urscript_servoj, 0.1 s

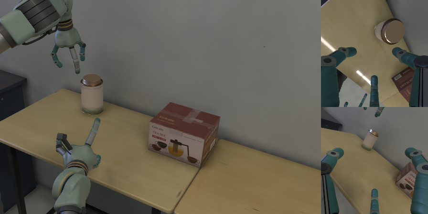R joints 47 6 -70 98 -148 23 -87, 456 267 131, 26 96 -7, 97 -26 0, 136, tips 0 -76 146, 66 38 147, -65 38 147. L joints 120 10 104 77 40 84 -66, 461 610 248, 15 14 -98, 75 63 20, 84, tips 0 50 147, 43 -25 147, -43 -26 147. Torso joints 254. Camera 363 -625 749, 31 82 -48, 95 -31 7
servoj([0.8122, 0.0970, -1.2254, 1.7060, -2.5838, 0.4094, -1.5210]) # right
rq_move(11) # right
set_thumb([0.000, -0.076, 0.146]) # right
set_index([0.066, 0.038, 0.147]) # right
set_middle([-0.065, 0.038, 0.147]) # right
servoj([2.1023, 0.1729, 1.8102, 1.3473, 0.6923, 1.4694, -1.1592]) # left
rq_move(104) # left
set_thumb([0.000, 0.050, 0.147]) # left
set_index([0.043, -0.025, 0.147]) # left
set_middle([-0.043, -0.026, 0.147]) # left
set_torso([0.254])

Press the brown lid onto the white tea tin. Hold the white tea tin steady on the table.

rq_move(10) # right
servoj([2.1163, 0.1574, 1.8056, 1.3747, 0.6795, 1.4739, -1.1700]) # left
set_index([0.044, -0.025, 0.147]) # left
set_middle([-0.044, -0.025, 0.147]) # left
